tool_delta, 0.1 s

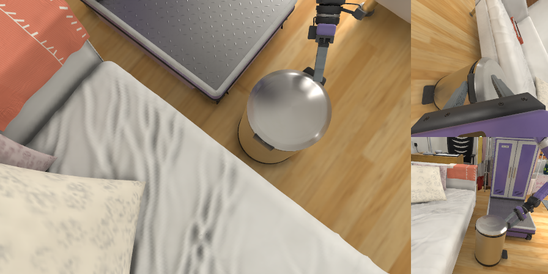R 320 915 368, -5 55 -84, -29 -81 -51, 64. Camera 1306, -1 98 20, 100 1 0

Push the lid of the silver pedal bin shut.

R499495503500500499499
